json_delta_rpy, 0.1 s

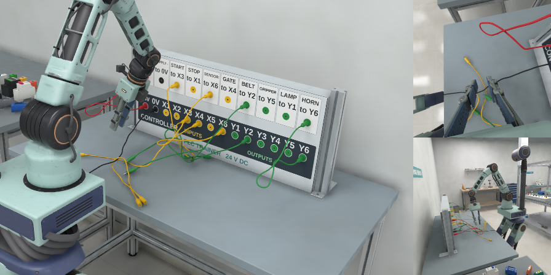R 464 169 141, -2 40 -91, 100 6 0, 28. Base. Camera -715 -863 796, 79 46 -41, 52 -85 6

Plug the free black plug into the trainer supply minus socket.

{"arm": {"position": {"x": -7.6, "y": -0.5, "z": -1.6}, "rotation": {"roll": -0.2, "pitch": -0.2, "yaw": 4.2}}}
